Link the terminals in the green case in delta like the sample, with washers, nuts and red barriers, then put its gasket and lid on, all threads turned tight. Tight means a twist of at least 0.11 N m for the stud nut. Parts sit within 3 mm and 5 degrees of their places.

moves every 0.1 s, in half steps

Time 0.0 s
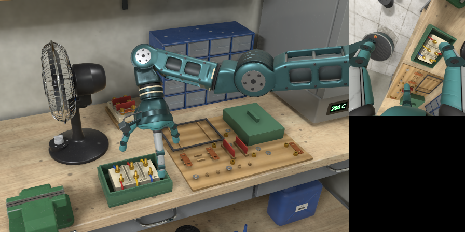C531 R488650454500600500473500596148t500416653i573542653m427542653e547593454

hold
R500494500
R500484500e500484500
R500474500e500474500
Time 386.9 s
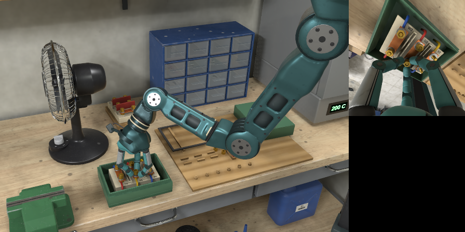C531 R474686478501600501584499555017t500483653i514508654m485509653e547644463

R496500501498374500500t500507499i497498498m506497499
R498500500498382500500t500504500i497498499
R500498500498424502500t500503498i495497498m504498498
R500498502500478502500t500508495i488493493m511494493
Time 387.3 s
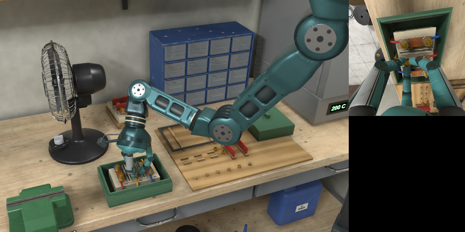C531 R473686478500600500523500597011t500487653i513507653m487507653e537638469

R500500502500544500500t500514492i481489488m517490488
R500498502502594498500t500515492i481489487m519489487
R500498500500620500500i481489488
R500498500500626500500t500511495i486492492m514492492
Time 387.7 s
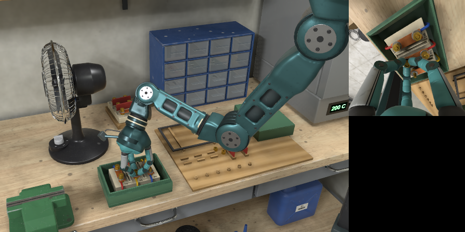C531 R473687478501600500568499573008t500489652i511506652m488507652e544642466

R502498500500626502500t500503499i495497498m505497498
R500498500502610502500t500499500i501500500m499500500
R500498498502528500500t500499500m499501500
R500498498502438500500t500498499i501501499m499501499
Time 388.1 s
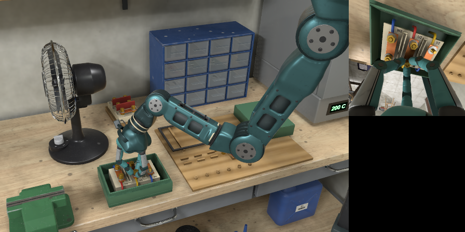C531 R473686478500600500598500518012t500487653i513508653m487508653e550646460

R500500500500386500500t500498499i501501499m498501499
R500500502500374500500t500501500i499499499m502499500
R500500502498374500500t500499501i499500500
R498500500498382500500t500499500i500500501
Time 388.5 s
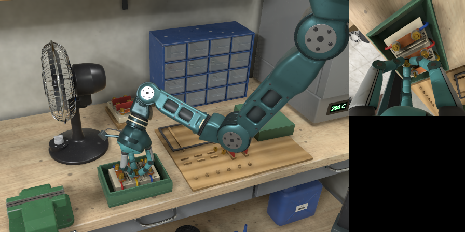C531 R473687478500600501552499585014t500485653i513508652m487508652e542641467

R498498500498424500500t500505498i494497497m505497497
R498498500500476500500t500511494i487492492m512493492
R500500502500544500500t500515492i482490488m518490488
R500500500500594500500t500508496i489494494m512493493
